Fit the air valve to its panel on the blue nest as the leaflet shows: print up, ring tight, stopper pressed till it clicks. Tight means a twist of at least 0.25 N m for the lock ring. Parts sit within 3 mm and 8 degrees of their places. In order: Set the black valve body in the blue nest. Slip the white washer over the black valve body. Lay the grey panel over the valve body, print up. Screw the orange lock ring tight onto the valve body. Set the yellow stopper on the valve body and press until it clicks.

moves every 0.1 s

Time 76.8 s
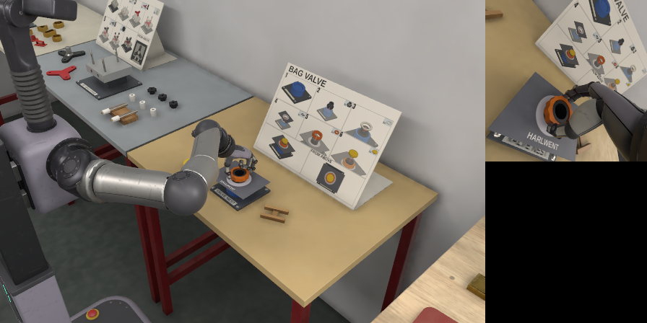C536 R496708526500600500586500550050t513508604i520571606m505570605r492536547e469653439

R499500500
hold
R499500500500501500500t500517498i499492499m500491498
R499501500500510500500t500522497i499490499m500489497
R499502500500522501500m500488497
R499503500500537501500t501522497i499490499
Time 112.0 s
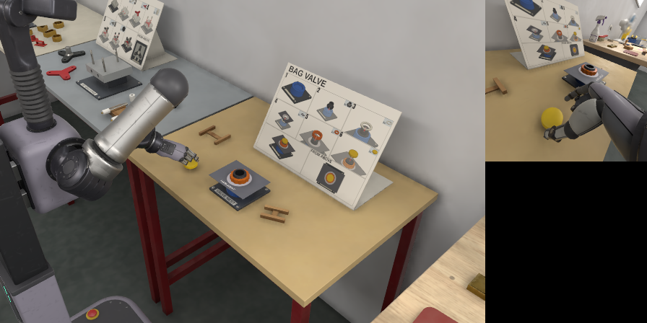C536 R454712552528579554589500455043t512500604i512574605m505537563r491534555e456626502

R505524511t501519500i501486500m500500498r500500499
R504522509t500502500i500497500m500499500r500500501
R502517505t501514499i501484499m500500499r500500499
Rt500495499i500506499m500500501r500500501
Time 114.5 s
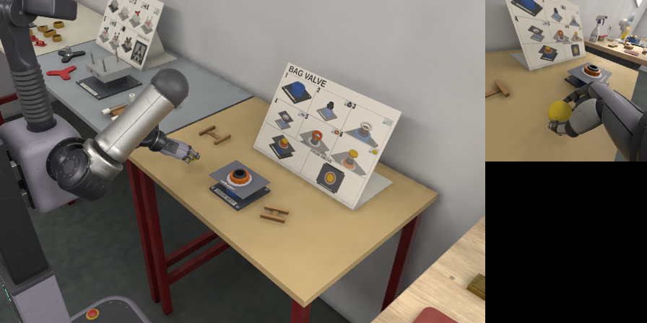C536 R457711555529579554588500453025t513514604i513565605m505537557r491534551e456627503

R531462476500511500500m500500498r500500498
R542470467500514500500
R548478462500516500500
R552484459500517500500m500500498r500501498
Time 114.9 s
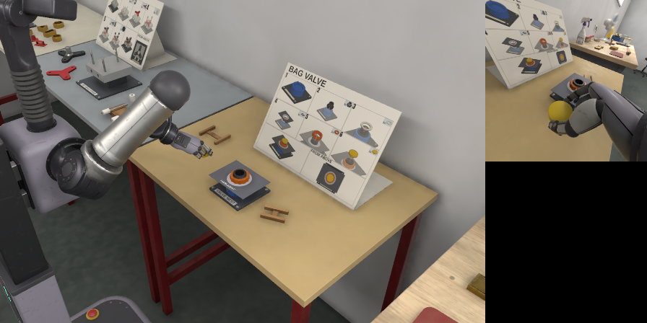C536 R470702545536579549581500441025t513514604i513565605m505537555r491534549e458621488

R552489459500518500500
R552493459500518500500
R547497463500517500500
R541501468499514500500m500501499r500501499e509509473
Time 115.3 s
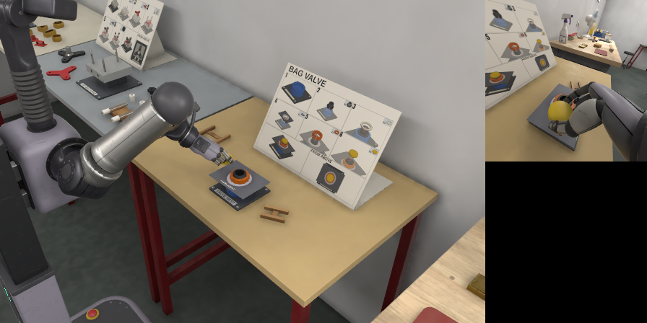C536 R486700532544579542568501427025t513514604i513565605m505537553r491535548e461621475

R532503474499512499500
R524503480499509499500
R516502487500506499500
R509502493
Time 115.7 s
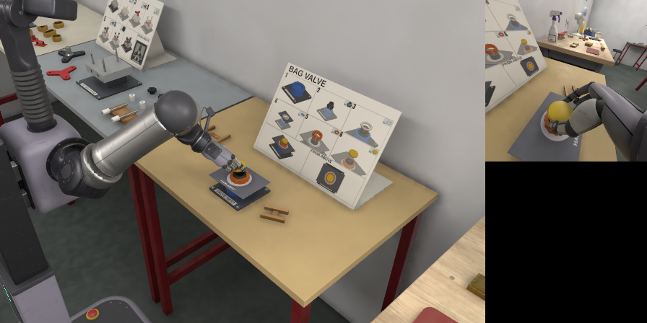C536 R494701526548579537561500421025t513514604i513565605m505538553r491536547e463624470

R504502497
hold
hold
hold
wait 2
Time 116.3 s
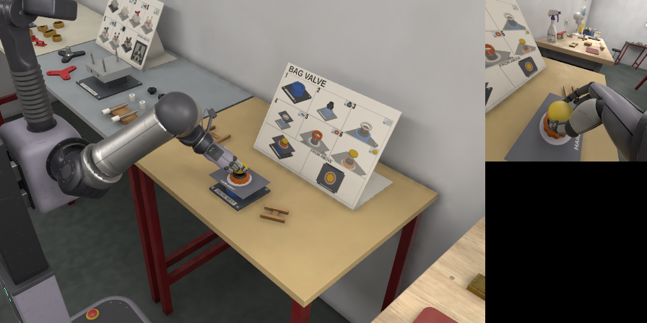C536 R495702525549579537561500421025t513514604i513565605m505538553r491536547e464624469

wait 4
R499501502499500501500
R499502502498500502500
R499503502
R499503502
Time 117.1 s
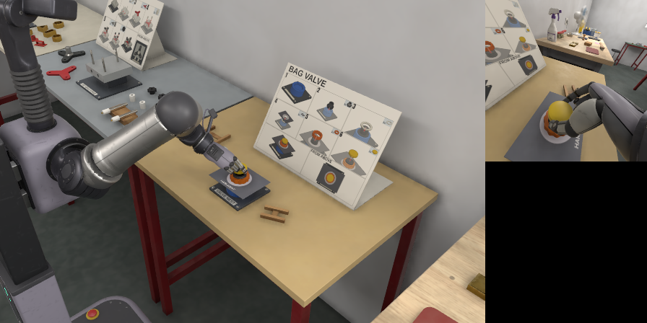C536 R495703526548580536561500421025t513514604i513565605m505538553r491536547e464624470

R499504501
R499504501
R499504501
R499504501
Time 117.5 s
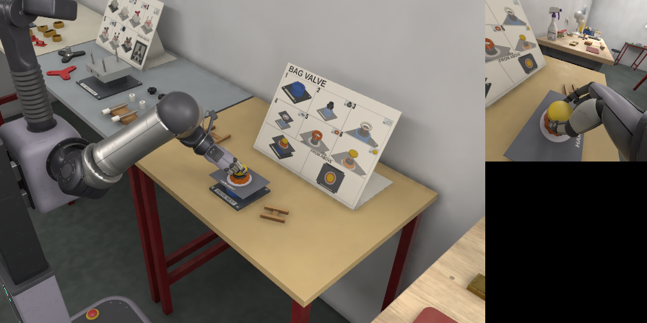C536 R495704526547580536561500421025t513514604i513565605m505538553r491536547e464625471

R499504500
R499503500
R499502500
hold
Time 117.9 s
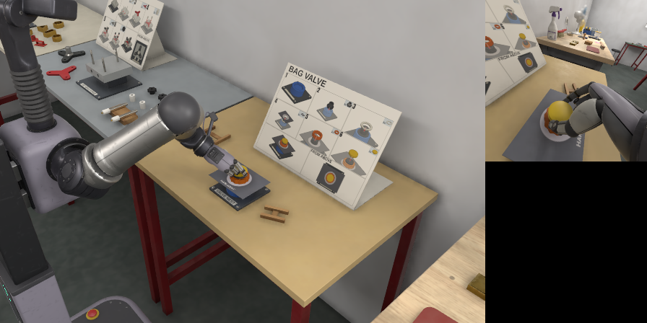C536 R495705526547580536561500421025t513514604i513565605m505538553r491536547e465625471

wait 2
R499498501t500509499i501491499
R499497501t500503500i500497500
R499495501t500499500i500501500
R499493500t500498500i500502500
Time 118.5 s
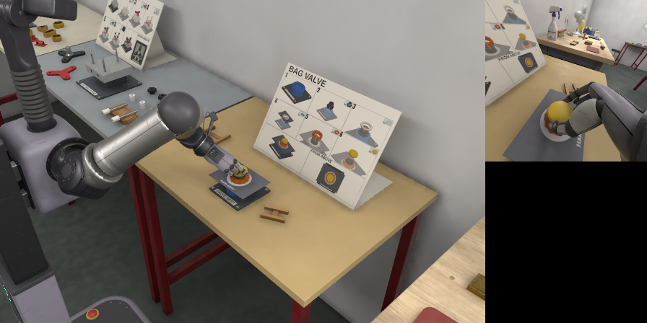C536 R495705526547580536561500421026t513513604i513565605m505538553r491536547e464625471

R498490500498500502500t500497500i500503500
R497487500496500505500t500496500i500504500
R498487501495500507500m500500501r500500501
R499490501495500508500m500499504r500499504
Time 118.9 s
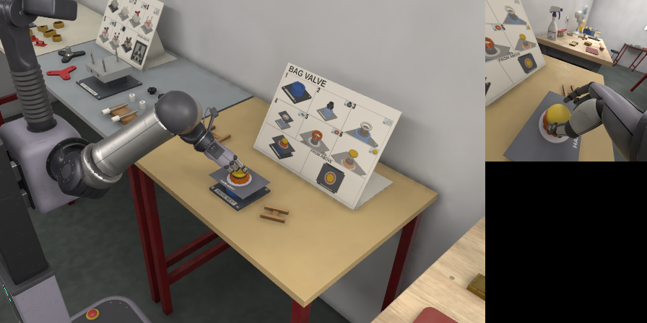C536 R495702526544583533561500421032t513509604i513570605m505538553r491536547e463624470

R499494501496500506500m500498506r500499505
Rm500499506r500499505
Rm500500505r500499505
Rm500500504
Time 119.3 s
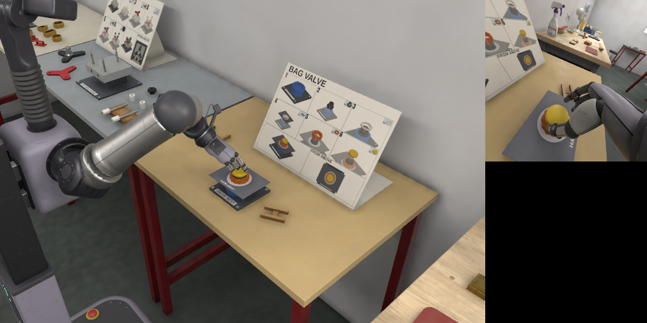C536 R495701526540586531561500421033t513508604i513570605m505536559r491534552e463623469

Rm500500503
Rr500500501
Rt500504500i500496500
Rt500505500i500495500
Rt500505500i500495500
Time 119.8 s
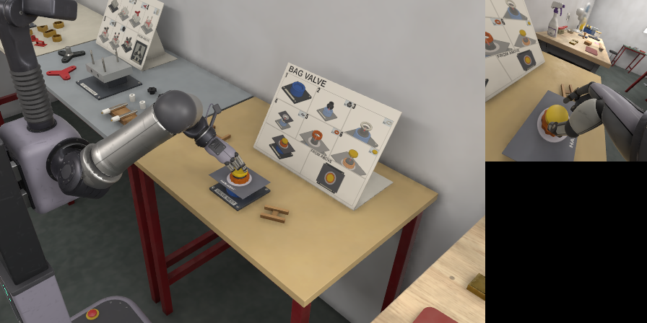C536 R495701526540587530561500421029t513511604i513567605m505536562r491534555e463623469

Rt500504500i500495500
Rt500504500i500495500
Rt500504500i500495500
Rt500504500i500495500
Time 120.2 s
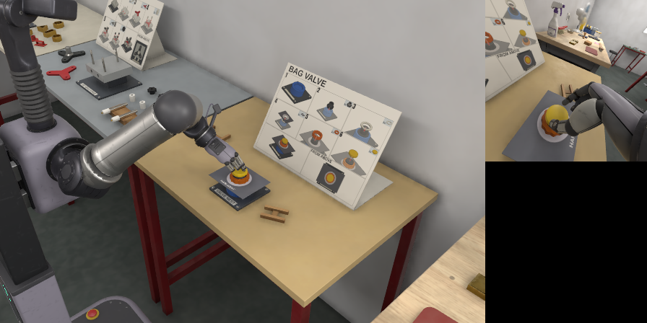C536 R495701526540587530561500421021t513516604i513561605m505536562r491534555e463623469

Rt500504500i500495500
Rt500504500i500495500
Rt500504500i500495500
Rt500504500i500494500
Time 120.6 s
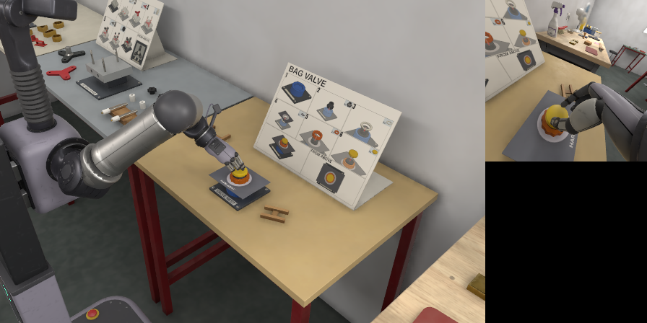C536 R495701526540587530561500421013t513520605i513556606m505536562r491534555e463623469

Rt499505500i500494500
Ri500494500
Rt500505500i501494500
Rt500505500i501494500
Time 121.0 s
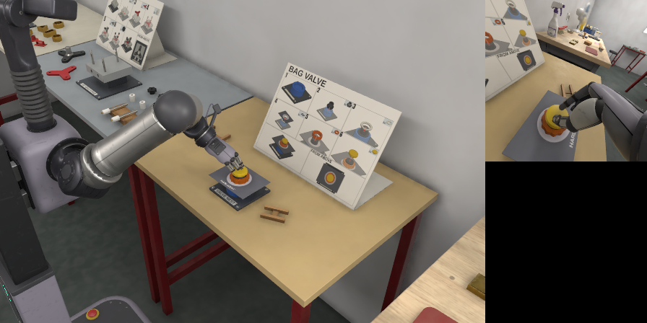C536 R495701526540587530561500421005t512525605i513548606m505536562r491534555e463623469

Rt500505500i501494500
Rt500505500i501494499
Rt500505500
Rt500505500
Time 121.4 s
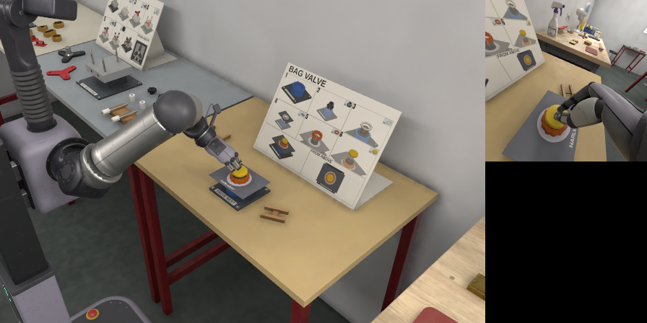C536 R495701526540587530561500421000t513531605i514542605m505536562r491534555e463623469

R499502500t500505500
R500506500t500505500
R500509500t501508497i501493497m500500499
R499510500t501510496i501490496m500500497r500500497
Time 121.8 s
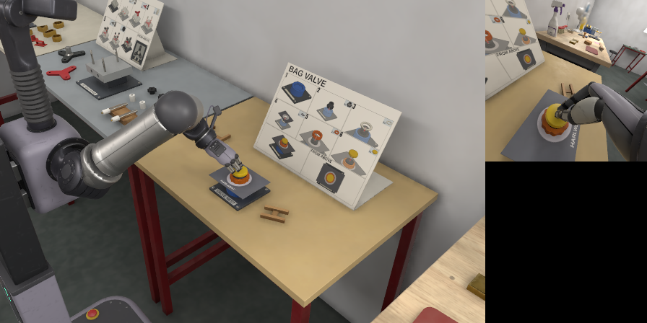C536 R495702526540586531561500421000t513534605i514542605m505536562r491534555e463624469

R498510500t500505498i500495498
R499511500t501514495i503486495m500500497
R500512500t501522489i505477488m500500497r500500498
R500513500t502526486i506473484r500500498
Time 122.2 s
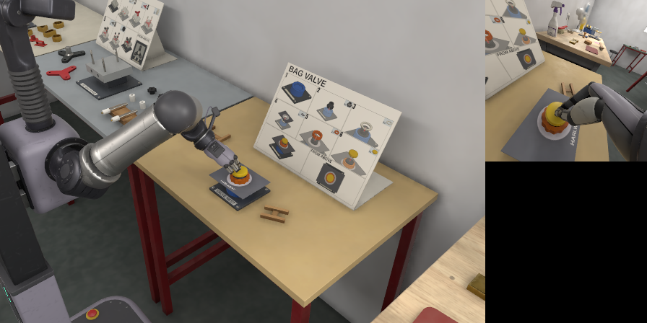C536 R494703526541586531561500421000t515535604i514542605m505536558r491534552e464624470

R501514500t502527486i506473484m500500497r500500498
Rr500500498
Rm500500497r500501498
Rr500501498
Rr500501498
Rm500501499
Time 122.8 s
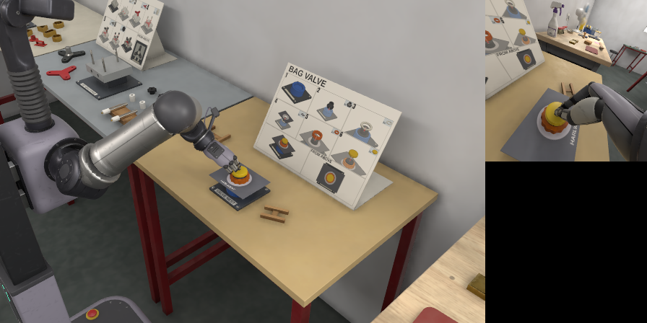C536 R494703525541585531561500421000t516535604i514541605m505536554r491535548e464624470

Rm500501499r500501499
Rr500501499
hold
R502512500t500526487i505474485
R502504500t499511496i502489495m500500502r500500502
R502494500t497479503i498521503m500500505r500498505
R502485500t497457500i498542501m500501506r500499505
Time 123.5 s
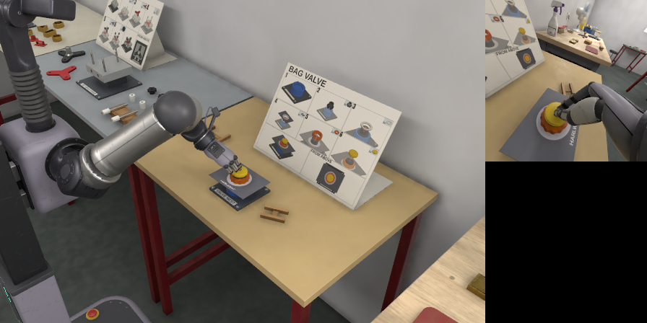C536 R494702525540586531561500421000t515530606i515548607m505537556r491535550e464624470

R500475500499500501500t497452497i498546498m500499507r500499505
R495464499499500501500t498462494i499534495m500500504r500499505
R491457496t499486496i500514496m500499503
R488454493499500501500t500498499i500503499
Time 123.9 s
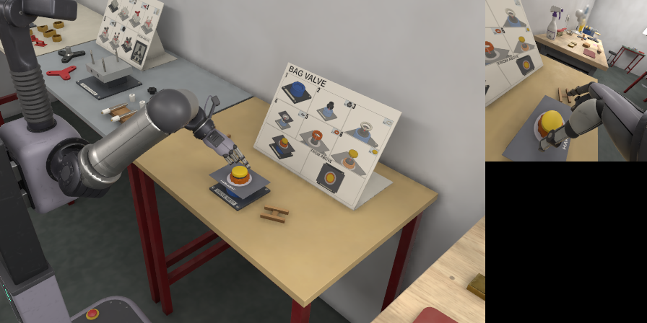C536 R494694525539587530561500421064t513487602i513590604m505537562r491534555e461621465

R487455491
R487461491499500501500t500502501
R488469492t501500500
R491480495t500500501
